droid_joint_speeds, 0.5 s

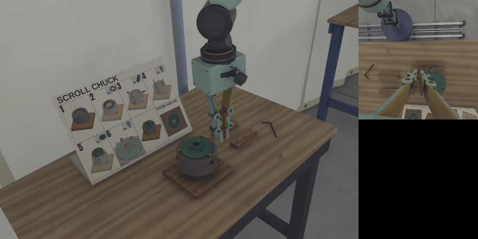R joints 59 33 123 -2 25 42, 346 -538 1019, -2 0 -100, 99 -15 -2, 8. Torso joints 223. Camera 922 -4 1597, -52 -65 -56, -75 66 -8

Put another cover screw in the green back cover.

[-0.09, 0.06, -0.16, 0.02, 0.09, -0.19, 1.00, 0.000]
